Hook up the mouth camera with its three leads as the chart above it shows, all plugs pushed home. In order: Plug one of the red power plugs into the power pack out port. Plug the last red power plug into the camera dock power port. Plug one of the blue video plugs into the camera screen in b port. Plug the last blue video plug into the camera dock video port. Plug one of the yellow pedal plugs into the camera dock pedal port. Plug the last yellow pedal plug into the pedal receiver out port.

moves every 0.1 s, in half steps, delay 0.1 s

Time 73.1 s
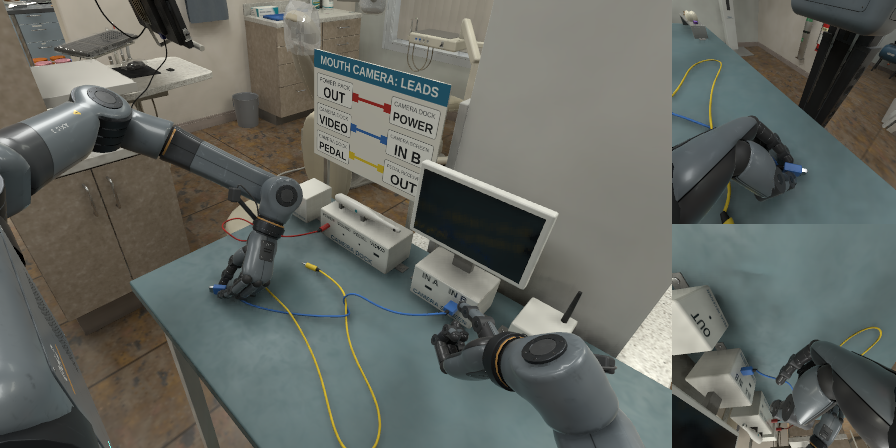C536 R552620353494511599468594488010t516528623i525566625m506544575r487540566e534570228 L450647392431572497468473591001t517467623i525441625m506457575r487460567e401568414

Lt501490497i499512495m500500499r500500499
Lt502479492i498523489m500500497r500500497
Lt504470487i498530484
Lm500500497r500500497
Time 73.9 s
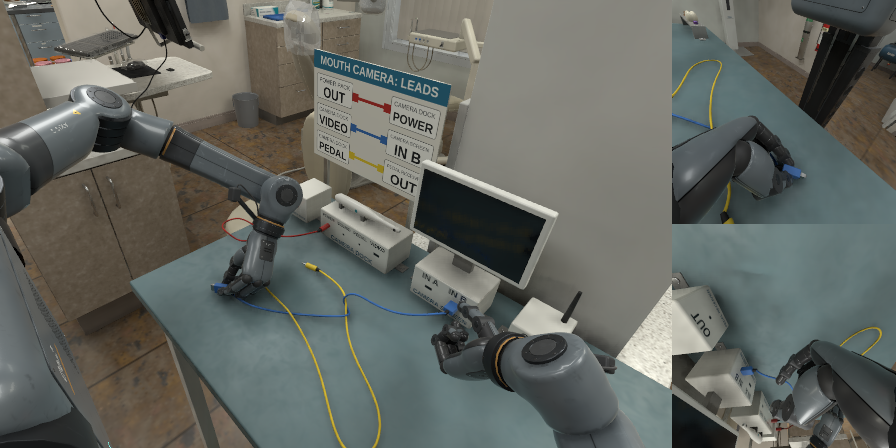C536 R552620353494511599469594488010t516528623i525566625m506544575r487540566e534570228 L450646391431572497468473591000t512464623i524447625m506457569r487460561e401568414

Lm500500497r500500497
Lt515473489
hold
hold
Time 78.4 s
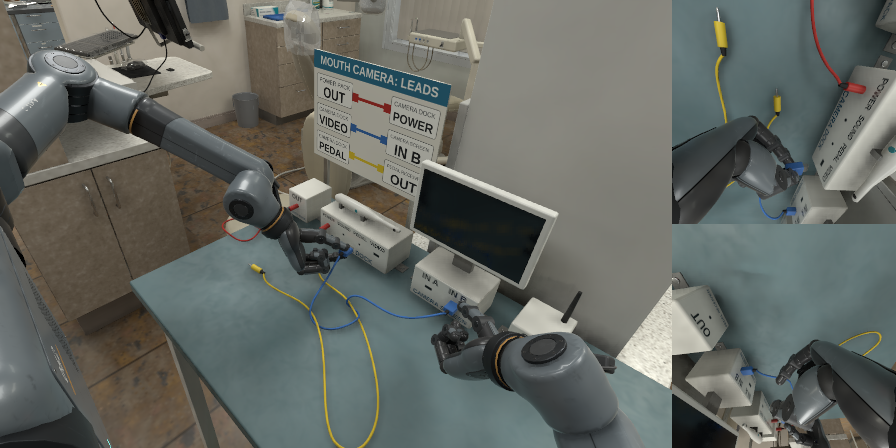C536 R552620353494511599468594488010t516528623i525566625m506544575r487540566e534570228 L509632402598517504516402515000t521467624i524446625m506457566r487460558e392554413

L549520518493516488500
R500500500 L530530512
L514534505498502497500
L504520499
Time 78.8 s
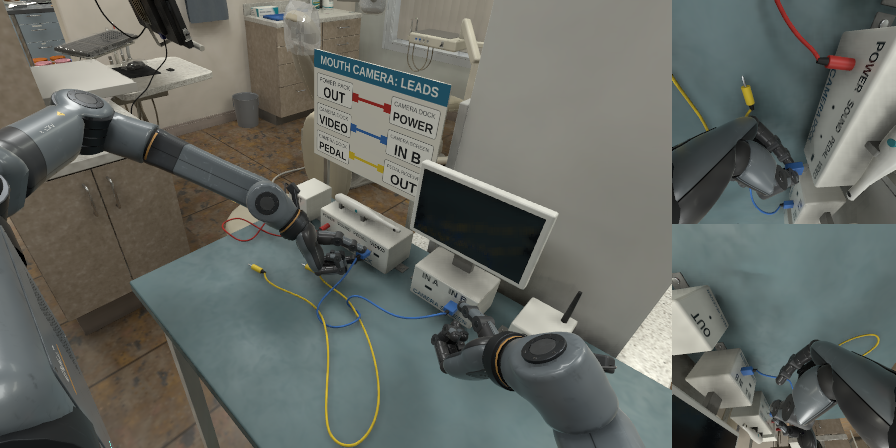C536 R552620353494511599469594488010t516528623i525566625m506544575r487540566e534570228 L517636404599510494511402517000t521467624i524446625m506457566r487460558e393570414

hold
L500500500
hold
hold
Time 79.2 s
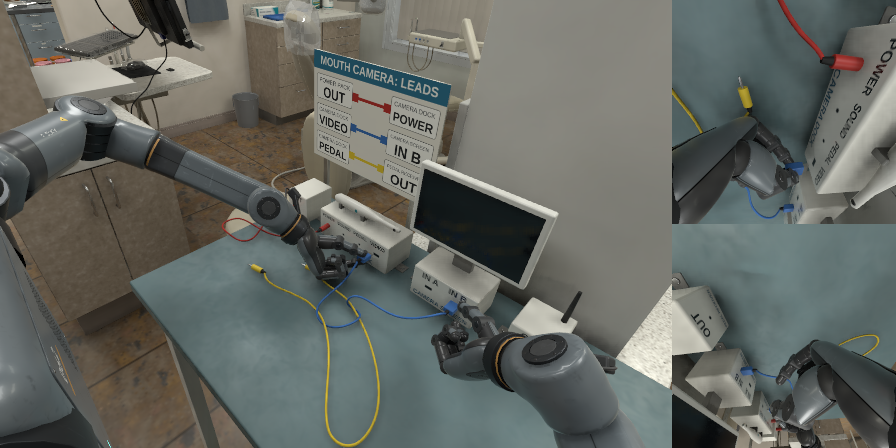C536 R552620353494511599469594488010t516528623i525566625m506544575r487540566e534570228 L517638404599509494510402517000t521467624i524446625m506457566r487460558e393573414

hold
L504504502504502499500
L508510504507504499500
L511514504506502501500
L512512506504502502500
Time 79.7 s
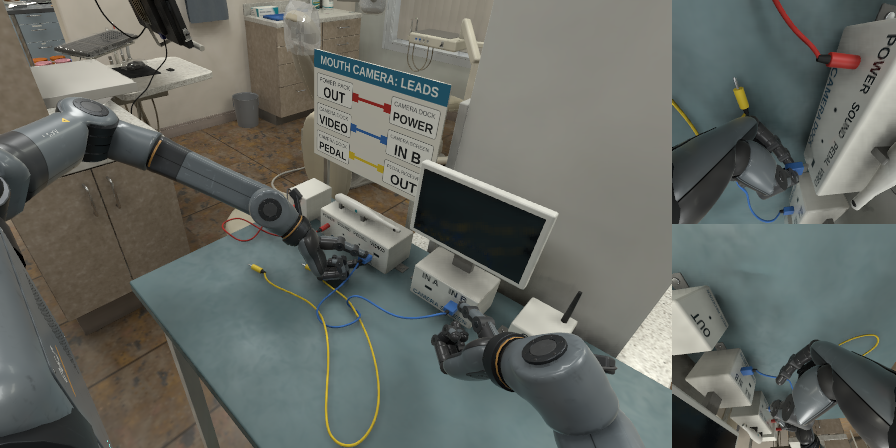C536 R552620353494511599469594488010t516528623i525566625m506544575r487540566e534570228 L518639405599509493510402515000t521467624i524446625m506457566r487460558e394573414

L511506507503502500500
L508502507
L504500505
L502500506
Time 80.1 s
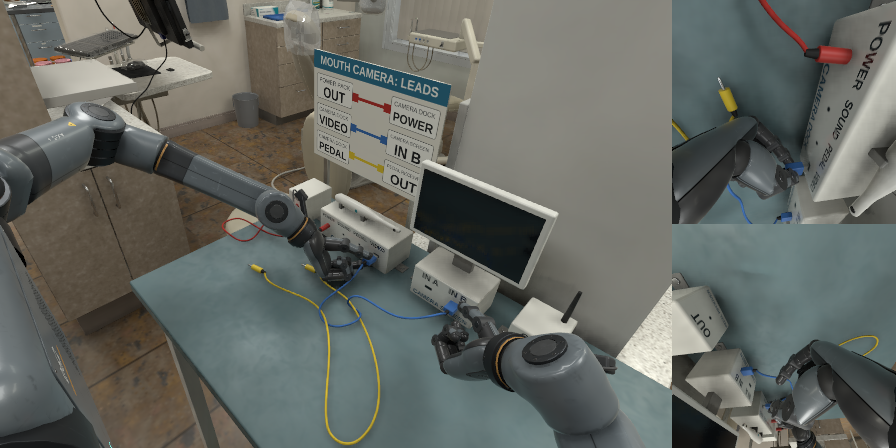C536 R552620353494511599468594488010t516528623i525566625m506544575r487540566e534570228 L520641406599510492511401512000t521467624i524446625m506457566r487460558e397575414

L501500507
L498500507
L496500508
L496500508
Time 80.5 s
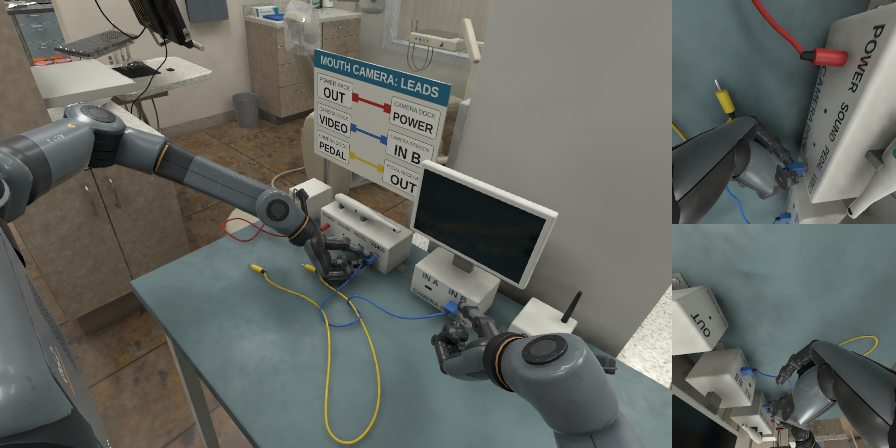C536 R552620353494511599469594488010t516528623i525566625m506544575r487540566e534570228 L520641407599510492511401512000t521467624i524446625m506457566r487460558e396576414

L498500507
L502500506
L505500504
L508500501
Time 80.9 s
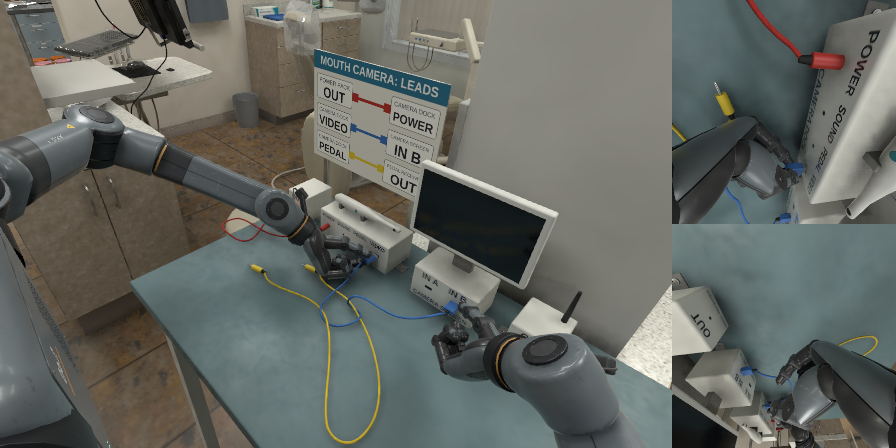C536 R552620353494511599469594488010t516528623i525566625m506544575r487540566e534570228 L520641407599510492511401512000t521467624i524446625m506457566r487460558e396576414

hold
hold
hold
L506498505504498505500
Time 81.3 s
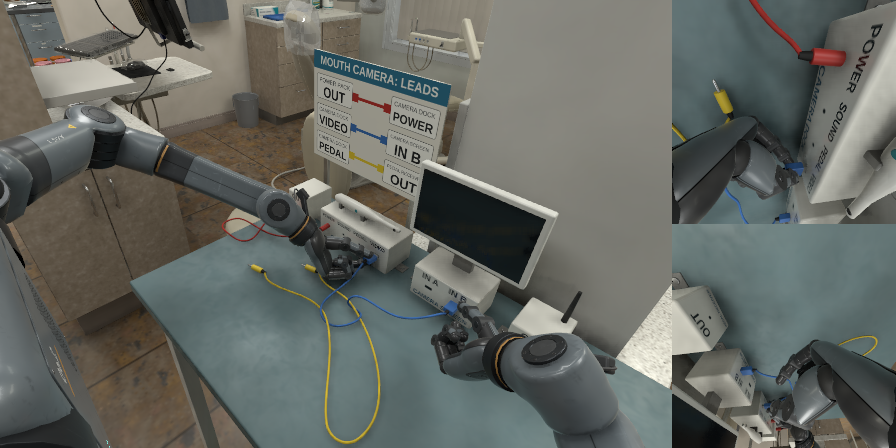C536 R552620353494511599469594488010t516528623i525566625m506544575r487540566e534570228 L521641407599510492511401512000t521467624i524446625m506457566r487460558e397576414

L509498508509498508500
L510498510509500508500
L511496511505500506500
L511498511496498498500
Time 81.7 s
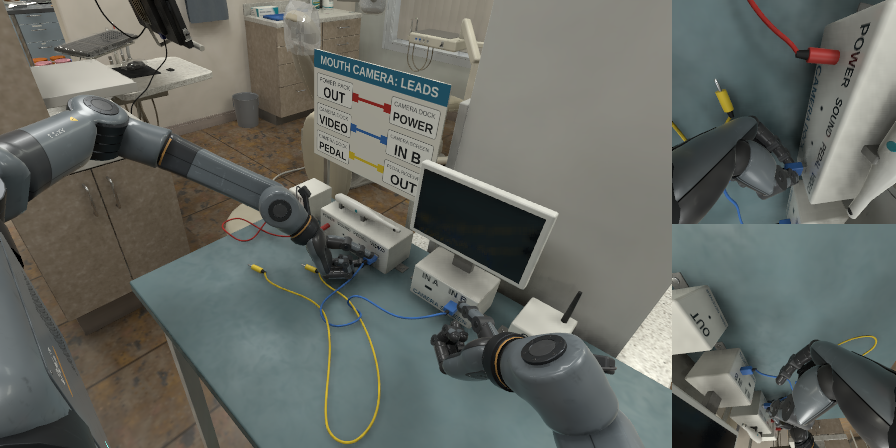C536 R552620352494511599469594488010t516528623i525566625m506544575r487540566e534570228 L521641407599515492515401508000t521466624i524446625m506457566r487460558e400572414

L510500513489498489500
L510502513485500484500
L508502514488498484500
L510500513494498492500
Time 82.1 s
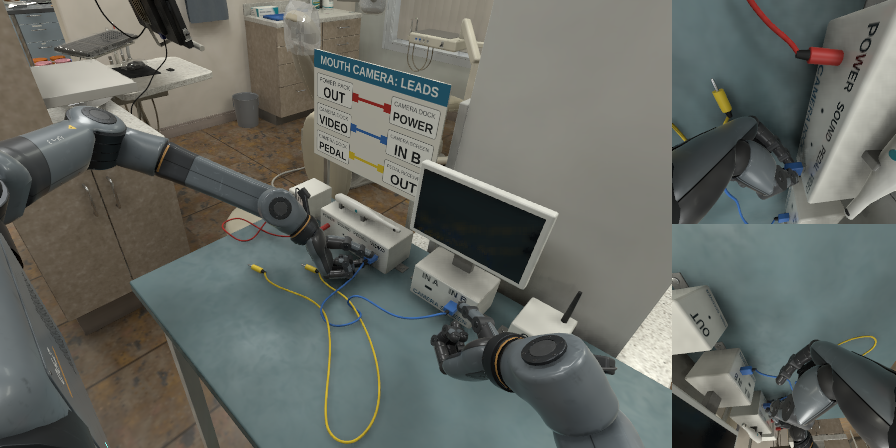C536 R552620353494511599469594488010t516528623i525566625m506544575r487540566e534570228 L521641407599509491510402515000t520466624i524446625m506457566r487460558e396579414

L513498513500498503500
L514496512505498509500
L517494515507498509500
L516492518503498508500
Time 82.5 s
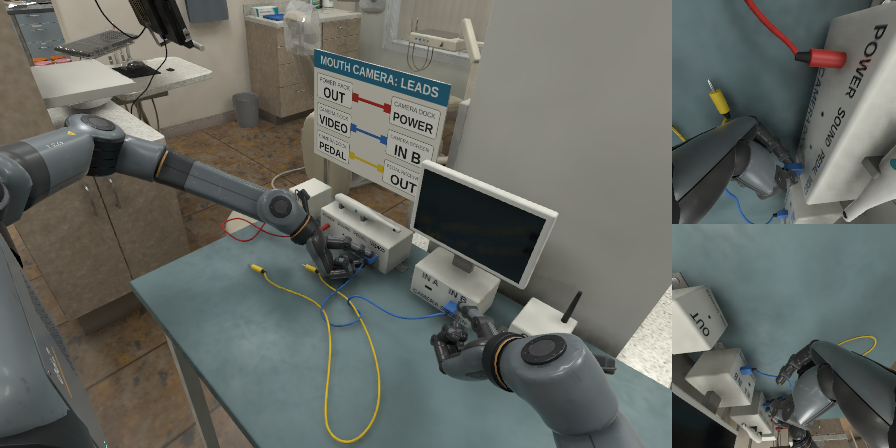C536 R552620352494511599469594488010t516528623i525566625m506544575r487540566e534570228 L522641408599508492509402517000t520466624i524446625m506457566r487460558e397579414

L515492516
L516492518498498501500
L517492519498498501500
L517494519
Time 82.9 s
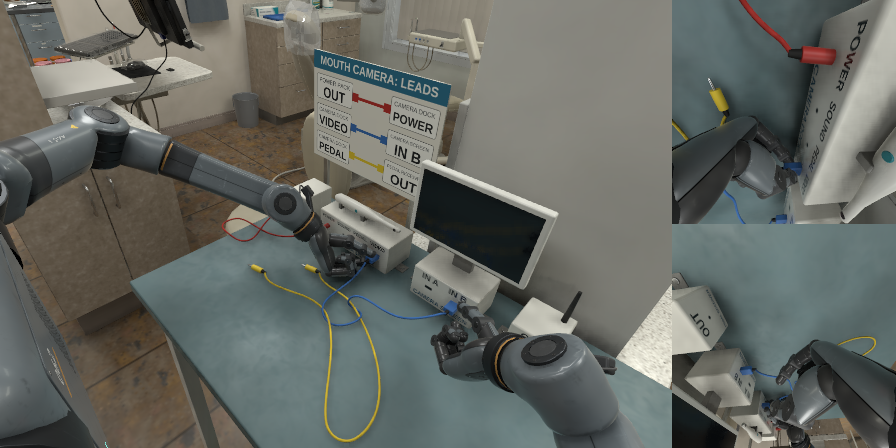C536 R552620352494511599469594488010t516528623i525566625m506544575r487540566e534570228 L522641408599514491515402516000t519465624i524445625m506457566r487460558e399577414

hold
L512496516502498496500
L510498513504498495500
L507498509505498494500
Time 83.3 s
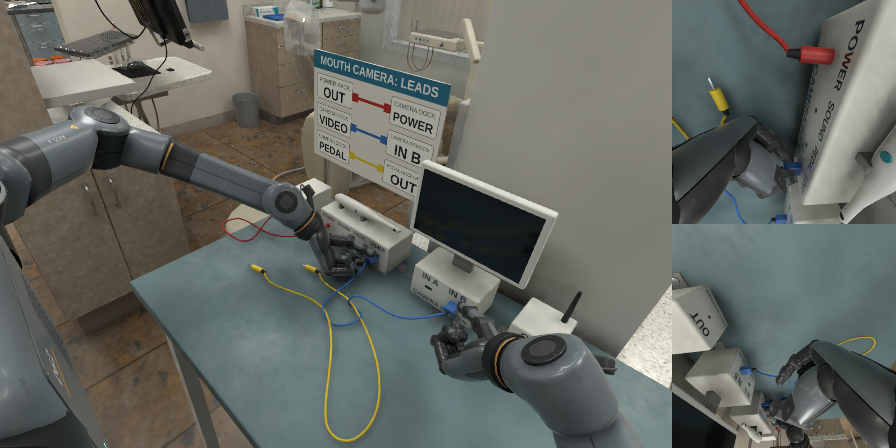C536 R552620352494511599469594488010t516528623i525566625m506544575r487540566e534570228 L522641408599514491515402516000t519464624i524444625m506457566r487460558e399577414

L505500506
L505498506503498498500
L505498506
hold
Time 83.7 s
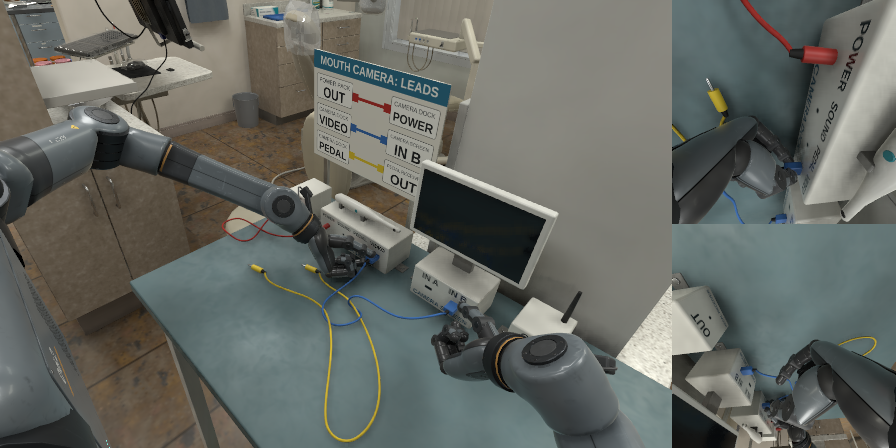C536 R552620353494511599469594488010t516528623i525566625m506544575r487540566e534570228 L522641408599511492512402514000t520465624i524445625m506457566r487460558e398576414

hold
Lt504486495i499516493
Lt499500500i500501500
Lt500501500i500499500
Lt501501500i500499500
Lt501502500i500499499
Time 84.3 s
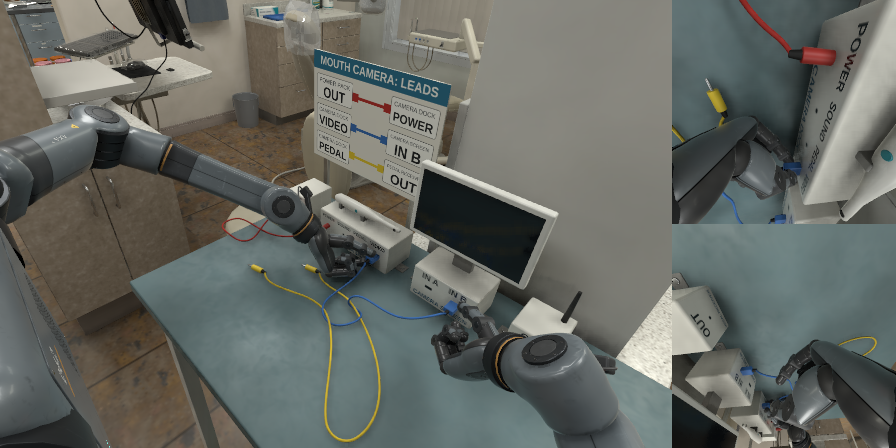C536 R552620353494511599469594488010t516528623i525566625m506544575r487540566e534570228 L522641408599511493512402513000t519466624i524443626m506457566r487460558e398576414

Lt501503500i500498500
Lt499508500i501491499m500500503r500500503
Lt498506500m500500506r500501505
Lt498503499i501495499m500500506r500501506
